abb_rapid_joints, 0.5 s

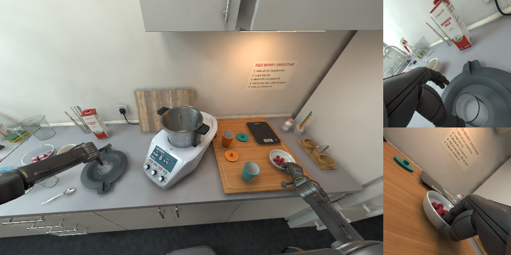R joints -21 43 10 80 -9 -9 60, 433 -570 47, 43 -19 -88, 81 -34 47, 0, tips 13 33 104, 18 44 106, 4 45 104, -11 51 102, -24 41 92. L joints 70 55 -102 74 36 -56 99, 582 457 100, 5 6 -100, -64 -77 -8, 68, tips 13 1 104, 20 -79 106, 5 -80 105, -8 -34 55, -18 -33 50. Torso joints 942. Base. Head -7 43. Camera 134 -10 707, 72 -9 -68, -12 -99 0
T_ROB_R: MoveAbsJ [-20.5,43.3,10.3,80.2,-9.1,-9.0,59.6], vmax, fine, tool0;
T_ROB_R: g_MoveTo 0.0;
T_ROB_R: Set_thumb [13.3,33.4,104.1];
T_ROB_R: Set_index [18.5,44.0,106.1];
T_ROB_R: Set_middle [4.3,44.8,104.4];
T_ROB_R: Set_ring [-10.6,51.1,101.5];
T_ROB_R: Set_little [-23.7,41.4,92.3];
T_ROB_L: MoveAbsJ [69.7,54.7,-101.6,73.7,36.4,-56.0,99.2], vmax, fine, tool0;
T_ROB_L: g_MoveTo 67.7;
T_ROB_L: Set_thumb [12.8,1.0,104.3];
T_ROB_L: Set_index [19.6,-79.1,105.7];
T_ROB_L: Set_middle [5.4,-79.6,105.2];
T_ROB_L: Set_ring [-8.3,-33.8,55.5];
T_ROB_L: Set_little [-18.0,-33.1,50.0];
Set_torso [941.9];
Set_base [0.0,0.0,0.0];
Set_head [-6.9,43.0];

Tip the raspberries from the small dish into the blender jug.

T_ROB_R: MoveAbsJ [-27.4,50.6,12.6,91.1,-3.3,-15.0,61.7], vmax, fine, tool0;
T_ROB_R: Set_thumb [16.0,59.2,91.3];
T_ROB_R: Set_index [15.5,26.9,98.0];
T_ROB_R: Set_middle [3.8,38.9,101.6];
T_ROB_R: Set_ring [-10.5,49.0,100.9];
T_ROB_R: Set_little [-22.9,40.6,92.2];
T_ROB_L: MoveAbsJ [69.7,54.8,-101.6,73.9,36.3,-56.0,99.3], vmax, fine, tool0;
T_ROB_L: Set_thumb [12.9,0.5,104.5];
T_ROB_L: Set_index [19.5,-79.3,105.7];
T_ROB_L: Set_middle [5.4,-80.0,105.2];
T_ROB_L: Set_ring [-8.3,-33.8,54.8];
T_ROB_L: Set_little [-18.2,-33.3,50.0];
Set_base [0.1,0.0,0.0];
Set_head [-6.8,43.0];
